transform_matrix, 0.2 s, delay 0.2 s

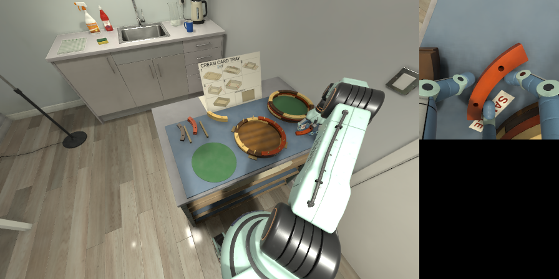R 360 -555 27, -1 1 -100, 100 8 -1, 45, tips 0 -30 146, 27 16 147, -26 15 146. Base. Head -22 53. Camera 38 182 696, 56 -23 -80, -37 -93 0
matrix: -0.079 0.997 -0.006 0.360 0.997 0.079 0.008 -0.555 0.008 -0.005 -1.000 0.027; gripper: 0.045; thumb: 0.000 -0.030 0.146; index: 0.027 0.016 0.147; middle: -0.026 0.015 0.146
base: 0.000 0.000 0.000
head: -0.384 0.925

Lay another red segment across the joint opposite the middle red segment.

gripper: 0.032; thumb: 0.000 -0.026 0.146; index: 0.020 0.011 0.147; middle: -0.020 0.011 0.146
